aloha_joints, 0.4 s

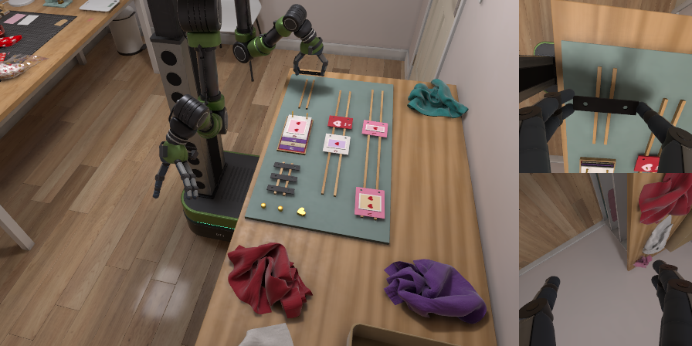R joints 78 5 135 -35 -111 -65, 119 -687 160, 16 -74 -65, 90 -16 41, 126, tips 0 -75 146, 12 74 147, -12 74 147. L joints -28 -5 142 -18 -99 -161, 388 94 88, 0 0 -100, 100 0 0, 85, tips 0 52 145, 12 -51 146, -12 -51 146. Torso joints 584. Base. Camera 546 -1275 985, -19 64 -74, 97 24 -4
[-0.494, -0.088, 2.470, -0.318, -1.735, -2.803, 0.68, 0.000, 0.052, 0.145, 0.012, -0.051, 0.146, -0.012, -0.051, 0.146, 1.363, 0.089, 2.361, -0.615, -1.937, -1.130, 1.00, 0.000, -0.075, 0.146, 0.012, 0.074, 0.147, -0.012, 0.074, 0.147, 0.584, 0.000, 0.000, 0.000]

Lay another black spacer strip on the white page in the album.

[-0.796, 0.120, 2.292, -0.499, -1.847, -2.621, 0.56, 0.000, 0.043, 0.146, 0.012, -0.043, 0.147, -0.012, -0.043, 0.147, 1.364, 0.089, 2.360, -0.615, -1.937, -1.130, 1.00, 0.000, -0.075, 0.146, 0.012, 0.074, 0.147, -0.012, 0.074, 0.147, 0.584, 0.000, 0.000, 0.000]
